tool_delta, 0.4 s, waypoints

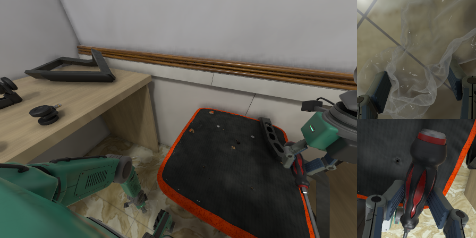R 285 268 146, 0 100 0, 92 0 -40, 30. L -252 1005 245, 0 100 0, -52 0 85, 67. Base. Head 23 40. Camera 1024, 0 65 76, 100 0 0

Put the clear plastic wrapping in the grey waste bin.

R500501500500500500470 L500501501500501500472 B500500500 E500501
